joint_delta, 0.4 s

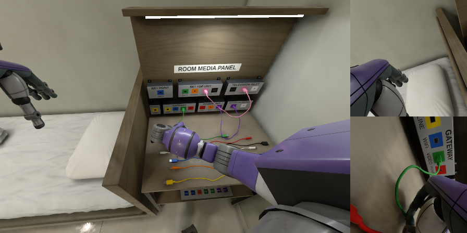R joints 45 19 -46 82 -20 -109 54, 453 -270 807, -35 -54 -76, 80 -60 5, 0, tips 17 42 108, 19 53 109, 7 46 61, -10 44 55. L joints 98 45 -50 122 63 -107 61, 468 152 1187, 0 0 -100, -100 0 0, 96, tips 15 12 123, 21 -106 124, 4 -106 125, -13 -107 122. Torso joints 484. Base. Head -27 46. Camera 130 -36 1376, 62 -31 -72, -45 -89 0

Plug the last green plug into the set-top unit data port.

R555427480389495520516500t503517488i504484488m500499501r500500501 L499500500500500501500500 B500500500
